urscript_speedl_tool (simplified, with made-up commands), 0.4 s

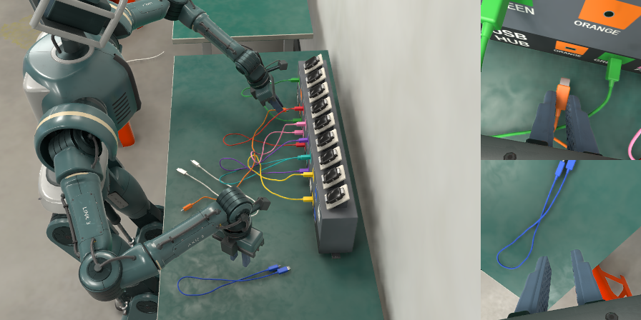R -31 1250 885, 4 100 6, 84 0 -54, 24. L 91 1378 1559, 47 88 1, 3 0 -100, 13. Base. Camera 1427, -2 72 69, 100 2 0

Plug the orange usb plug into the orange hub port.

right: speedl(in_tool([0.000, 0.000, 0.000, 0.00, 0.00, 0.00]), a=5)
right: rq_move(200)
left: speedl(in_tool([0.035, -0.001, 0.016, 0.00, 0.00, 0.00]), a=5)
left: rq_move(255)
set_base([0.000, 0.000, 0.000])
